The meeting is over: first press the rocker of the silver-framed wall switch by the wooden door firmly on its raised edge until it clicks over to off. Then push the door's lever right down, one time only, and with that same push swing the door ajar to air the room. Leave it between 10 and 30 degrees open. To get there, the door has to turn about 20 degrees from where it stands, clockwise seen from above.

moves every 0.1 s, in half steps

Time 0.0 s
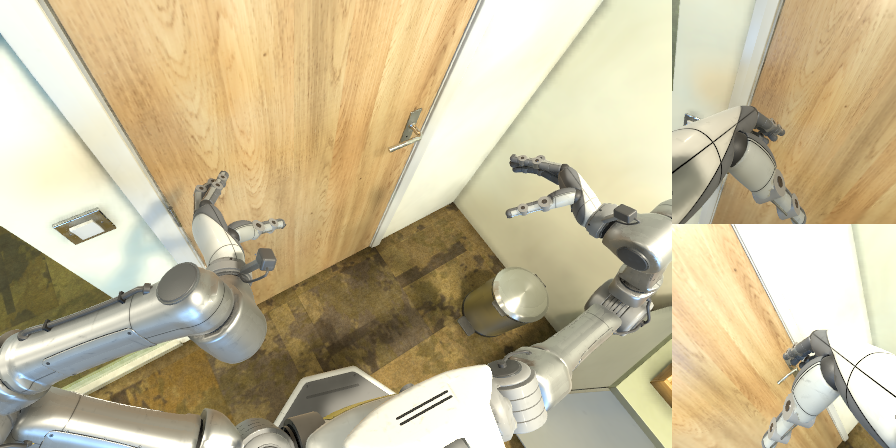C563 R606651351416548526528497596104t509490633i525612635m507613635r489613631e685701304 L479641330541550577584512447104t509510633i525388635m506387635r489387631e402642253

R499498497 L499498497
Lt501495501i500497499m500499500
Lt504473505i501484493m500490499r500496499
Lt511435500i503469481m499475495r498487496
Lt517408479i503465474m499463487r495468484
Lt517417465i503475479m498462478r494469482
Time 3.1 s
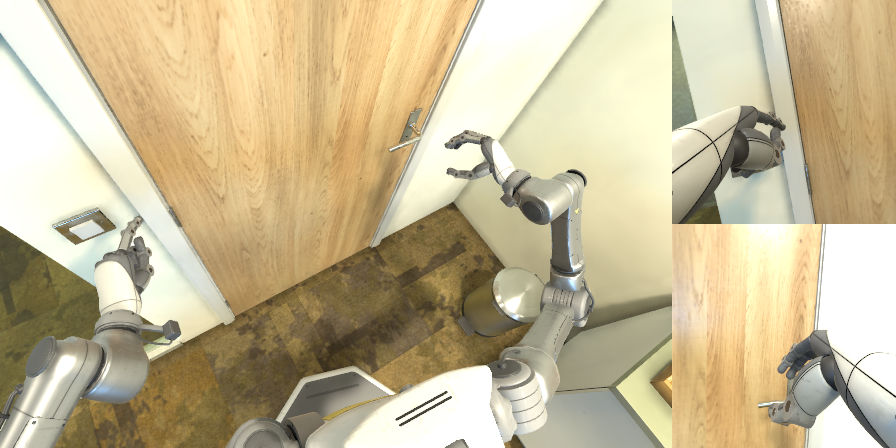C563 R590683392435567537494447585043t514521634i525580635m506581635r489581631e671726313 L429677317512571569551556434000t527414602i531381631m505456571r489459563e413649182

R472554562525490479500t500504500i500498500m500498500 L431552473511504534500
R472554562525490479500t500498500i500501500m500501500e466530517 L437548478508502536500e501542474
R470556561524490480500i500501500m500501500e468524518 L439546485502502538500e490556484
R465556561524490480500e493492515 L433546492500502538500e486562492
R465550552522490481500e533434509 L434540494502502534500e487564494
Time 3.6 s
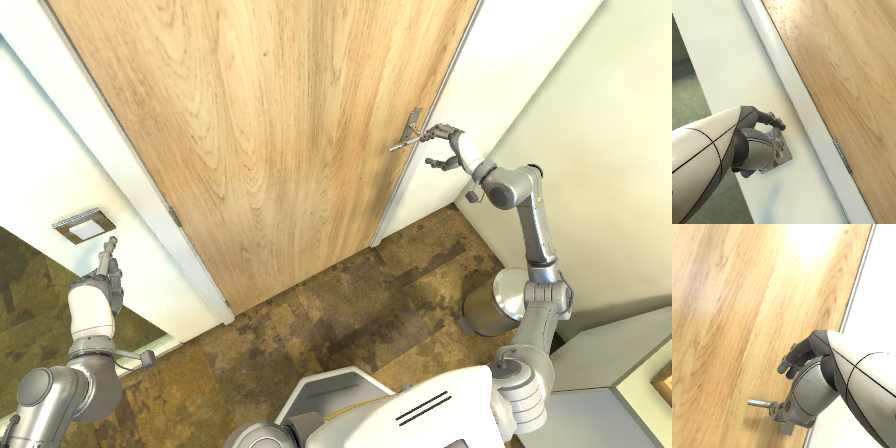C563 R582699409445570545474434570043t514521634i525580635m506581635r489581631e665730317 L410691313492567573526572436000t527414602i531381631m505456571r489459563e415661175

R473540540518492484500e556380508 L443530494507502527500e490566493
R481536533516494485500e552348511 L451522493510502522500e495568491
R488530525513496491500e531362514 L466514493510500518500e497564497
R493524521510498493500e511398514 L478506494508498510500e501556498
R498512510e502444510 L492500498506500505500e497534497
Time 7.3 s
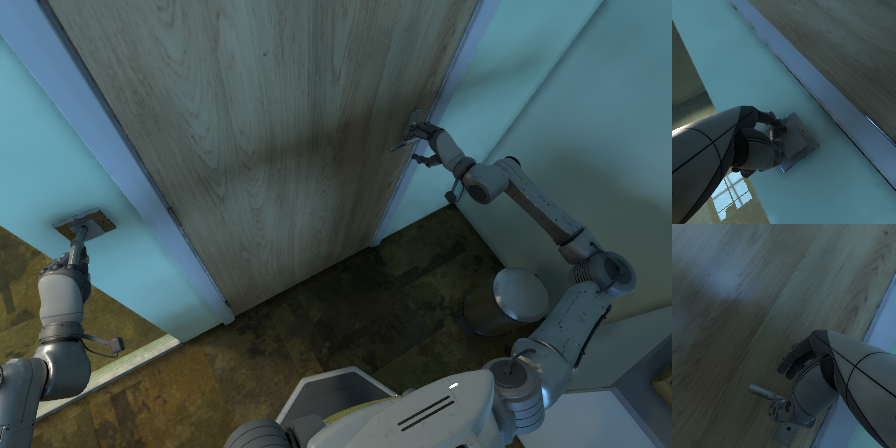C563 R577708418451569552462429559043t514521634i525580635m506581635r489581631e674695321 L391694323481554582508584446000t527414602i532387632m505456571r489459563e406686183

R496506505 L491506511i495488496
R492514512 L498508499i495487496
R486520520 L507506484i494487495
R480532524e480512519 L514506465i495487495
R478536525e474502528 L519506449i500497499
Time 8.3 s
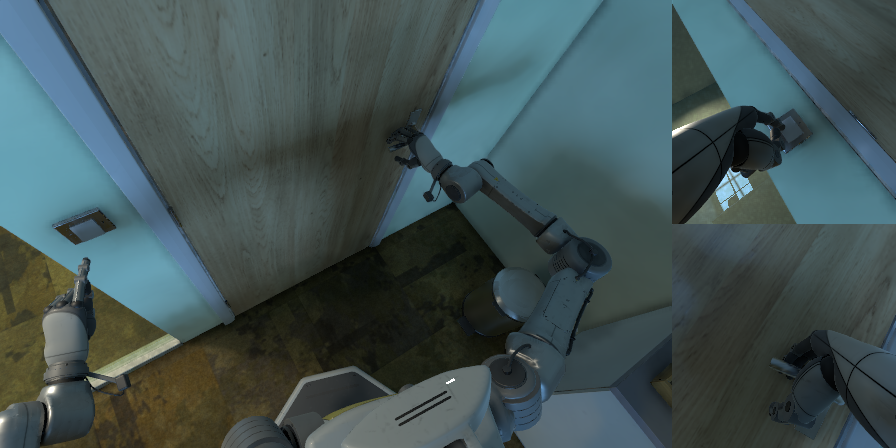C563 R569724427451570552461429558043t514521634i525580635m506581635r489581631e666698329 L395700306480558579510582443000t527414602i531380631m505456571r489459563e419683166

R507544499508500486500e497532497 L493516457e519442487
R512540499514502480500e498532495 L494514464e511440494
R516540503514502474500e497522497 L491510476e507460499
R522536510516502470500e497510501 L497508488e500484500
R523538513516500470500i500497500e497504501
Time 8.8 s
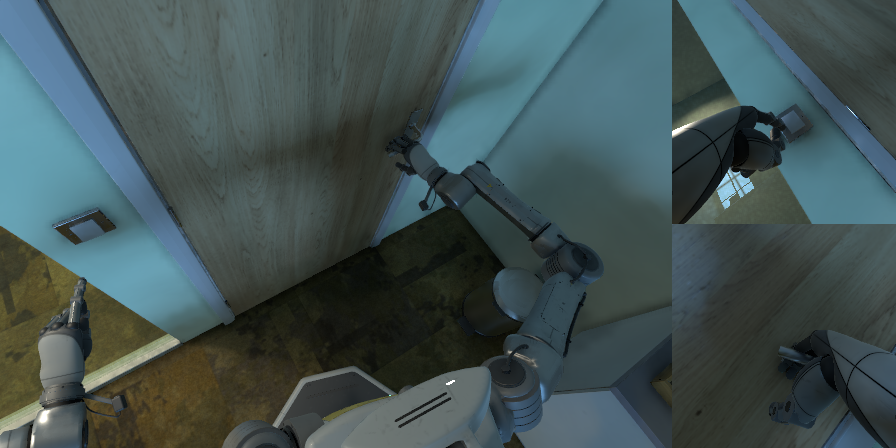C563 R572735429464571561448431550045t514521634i525583635m506581635r489582631e665704329 L393704297480558579511582443000t527414602i531381631m505456571r489459563e423673163

R526536514516500470500r500499500e497502503
R532536517515500472500i500496500e499498502
R531536514510502483500e499496502
R530536512503502493500r499497500e499498502
R529528500i499497500r499495500
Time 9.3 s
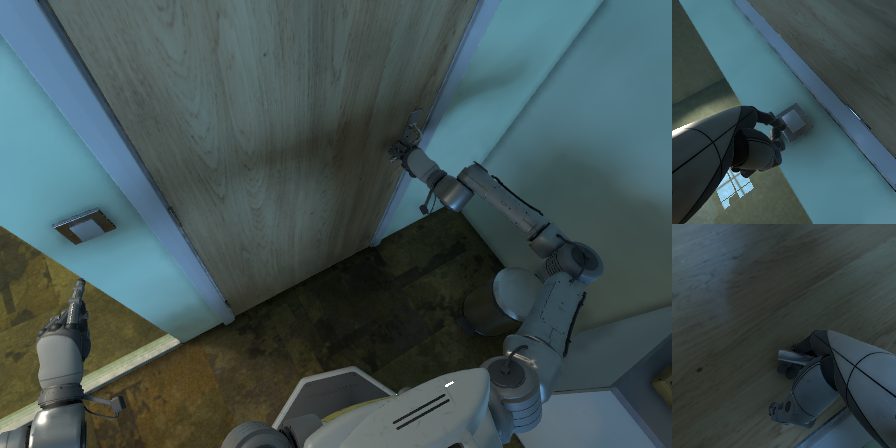C563 R576741432479569570434437541043t514521634i525580635m506581635r489586631e665703329 L393704297480558579511582443000t527414602i531381631m505456571r489459563e422673163

R530522487496504500500r499493500
R537518468495506502500i500501500r499490500
R543520449496506505500r499490500
R547520431495508506500r499489500
R550520420495510506500r499488500
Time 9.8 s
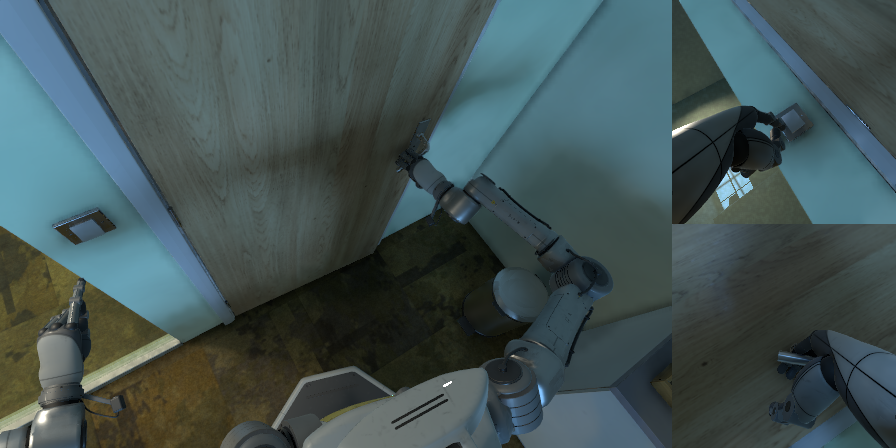C563 R581741423483570570433440544043t514521634i525580635m506581635r489586631e673708319 L393704297480558579511582443000t527414602i531381631m505456571r489459563e422673163

R550520415495510506500i500500501r500488500
R548520414492510507500r500488500
R544520413492510507500e538540416
R542522414492510507500e535542415
R539522415492510507500r499490499
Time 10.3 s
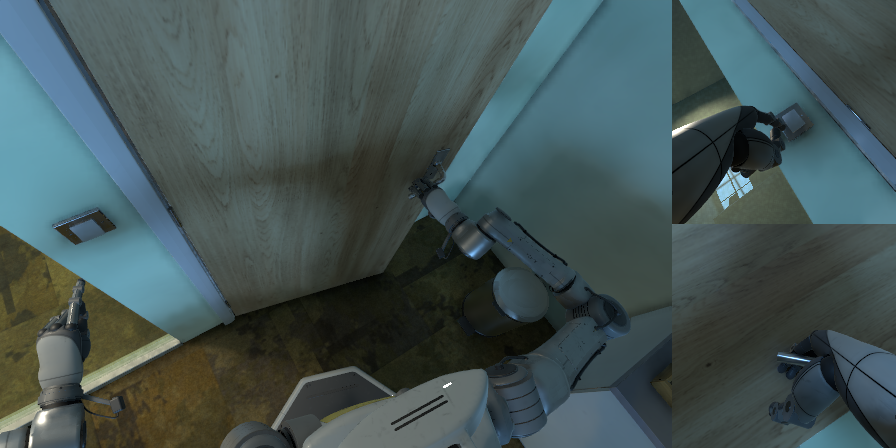C563 R589741398490571570437441550044t514521634i525582636m506581635r489582631e684717299 L393704297480558579511582443000t527414602i531381631m505456571r489459563e422673163

R536522417492510507500i500498499
R531522428493508510500
R528522444493506510500
R524522462493504510500
R522522477493504510500i500497500
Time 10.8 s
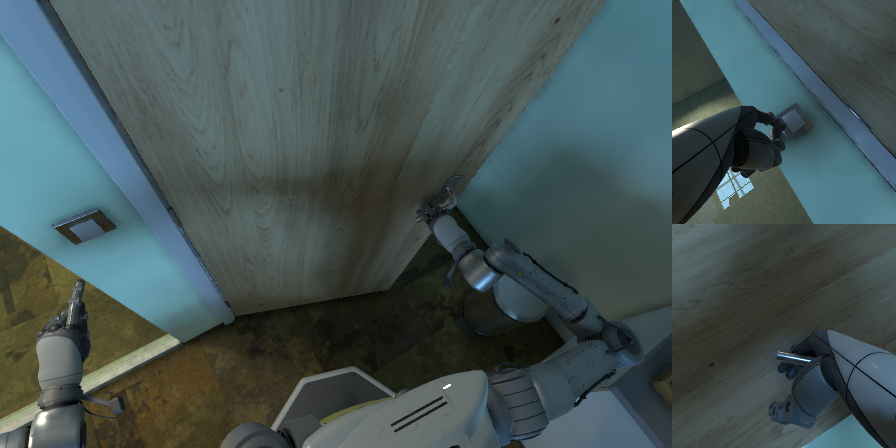C563 R594741377496572569440443555044t514521634i525582635m506581635r489580631e688720286 L393704297480558579511582443000t527414602i531381631m505456571r489459563e422673163

R519522491
Rr499492500
Ri500496499
Rr498492500
Ri500495500
hold
L507496503
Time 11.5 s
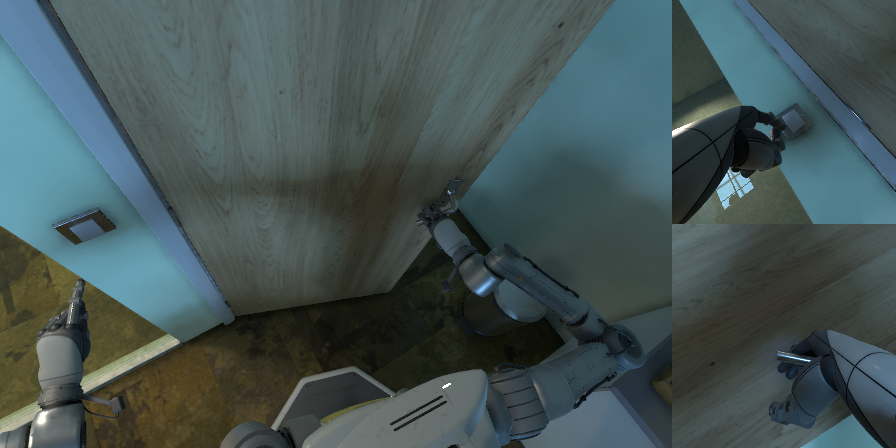C563 R594741375497572569440444556044t514521634i525582635m506581635r488581631e689721284 L393704297480558579511582443000t527414602i531381631m505456571r489459563e422673163

L510496507
Ri499494500 L512496508
Rr500492500
hold
Ri500493499
hold
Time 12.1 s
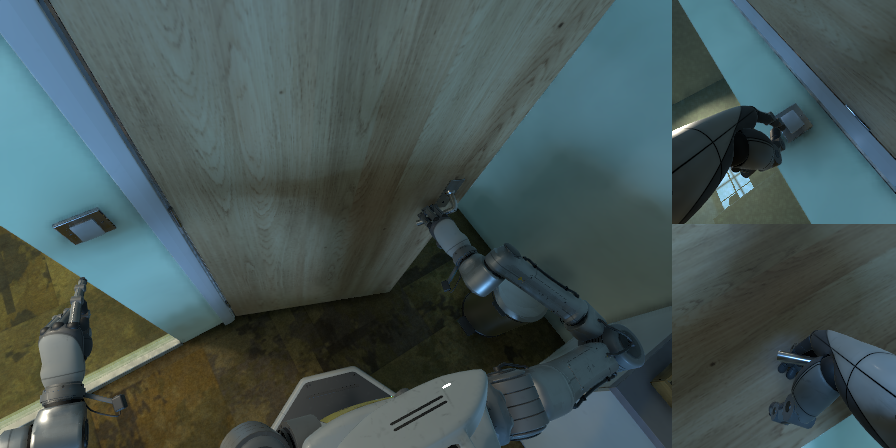C563 R594741375497572569440443556044t514521634i525581635m506581635r489581632e689721284 L393704298480558579511582443000t527414602i531381631m505456571r489459563e422674163

R515516507i500493499
R506508507494498513500
R495498506492498523500
R485488504491498533500r499495499
R478478501492498542500i500497500r499497499
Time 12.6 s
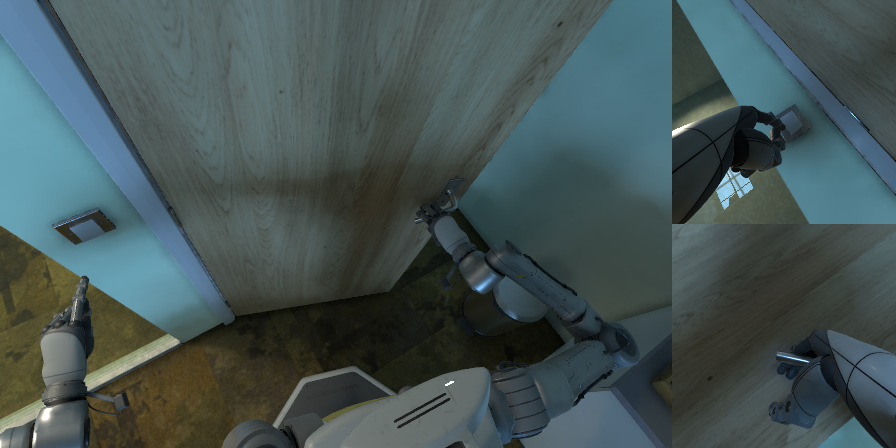C563 R590738376487574566448438559042t514521634i525578635m506581635r488575631e688722286 L394704298480558579511582443000t527414602i531381631m505456571r489459563e422674164

R479472497491498544500r500499499
R480468495492500542500i500498500r500501500 L503498499
R482466496492500541500r500503500
R486468496494500532500i499498500r500505501
R495476498496500523500i499499500r501505501
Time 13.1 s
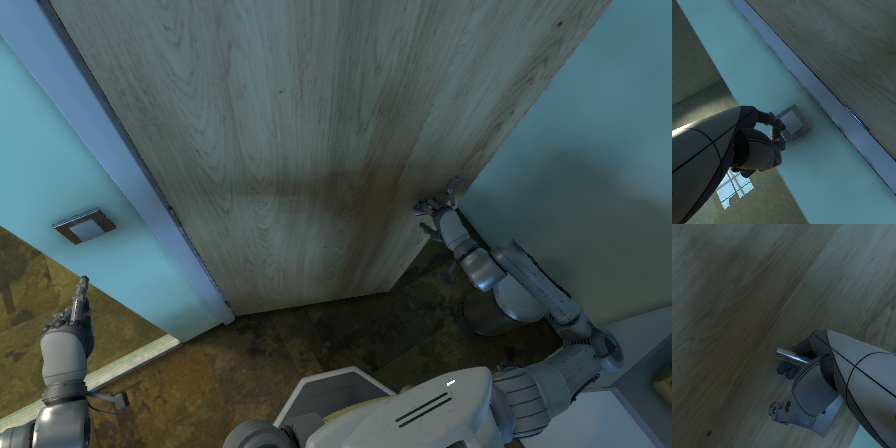C563 R584730375464570561469429563042t514521634i525578635m506581635r488579631e684730284 L394704298480558579511582443000t527414602i531381631m505456571r489459563e422674164

R497476501498500514500
R499468502i500500501
R503462497i500501500 L501498498
R509458489i500502500
R517454477e518468489
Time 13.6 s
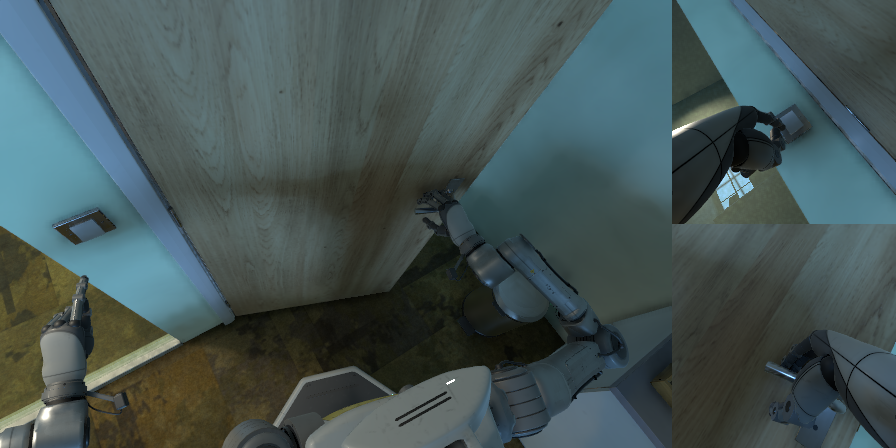C563 R585721374461569561472428564043t514521634i524579635m506581635r489581632e686727286 L394704299480558579511582443000t527414602i531381631m505456571r489459563e422674164

R522452466 L502498496
R528452458i500501500
R531450452
R531450452
R531450451
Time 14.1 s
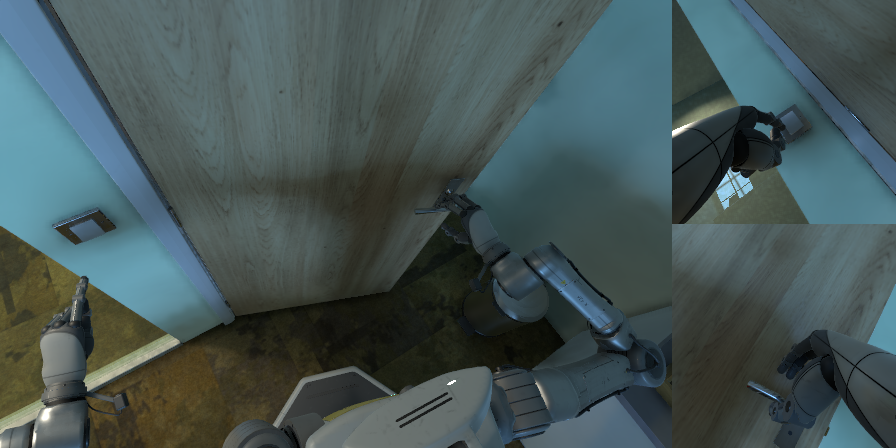C563 R593707362461569561472428564043t514521634i524581635m506581635r489581632e693714277 L394704298480558579510582443000t527414602i531381631m505456571r489459563e422674164

R526458457
R519470467
R513482482
hold
hold
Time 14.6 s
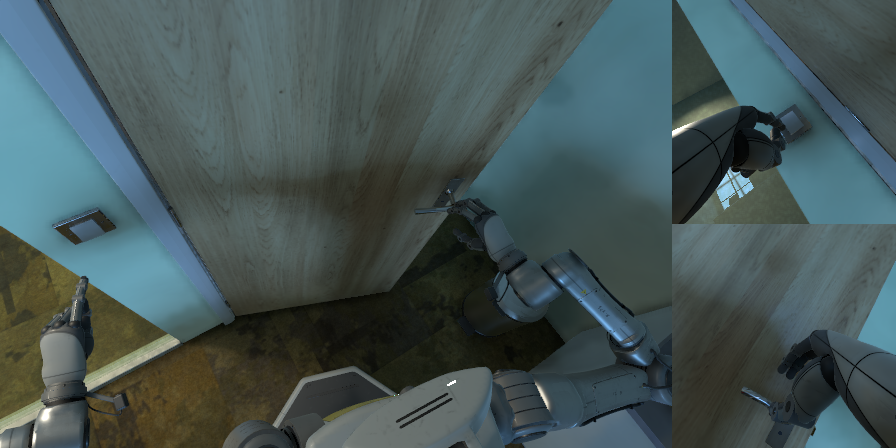C563 R596702357460569561472428564043t514521634i524581635m506581635r489581632e696708268 L394704298480558579511582443000t527414602i531381631m505456571r489459563e422674164

hold
hold
hold
R503500499
hold
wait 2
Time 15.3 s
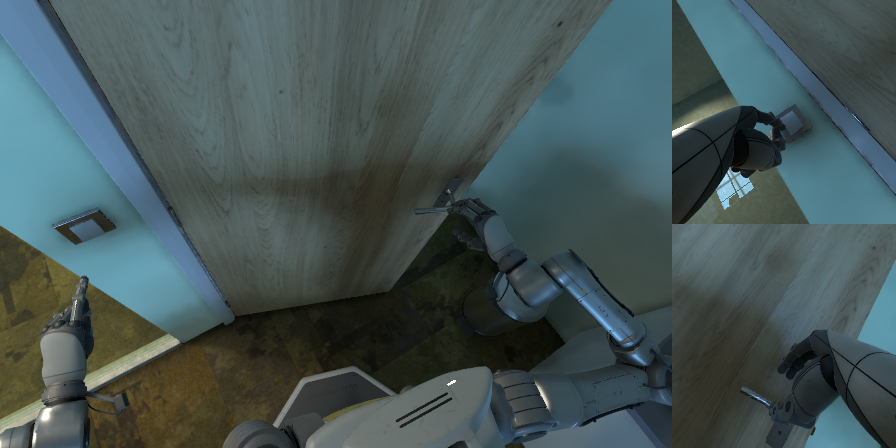C563 R596702357461569561472428564043t514521634i524581635m506581635r489581632e696708268 L394704298480558579510582443000t527414602i531381631m505456571r489459563e422674164

hold
hold
hold
hold
hold
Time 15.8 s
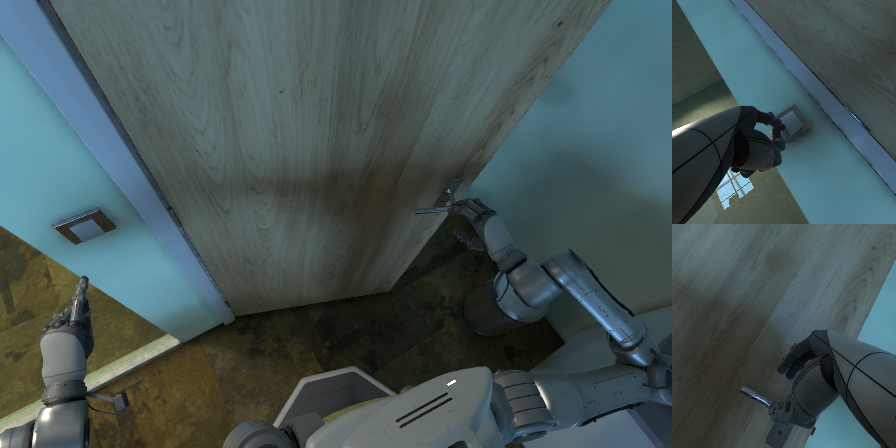C563 R596702357461569561472428564043t514521634i524581635m506581635r489581632e696708268 L394704298480558579511582443000t527414602i531381631m505456571r489459563e422674164

done
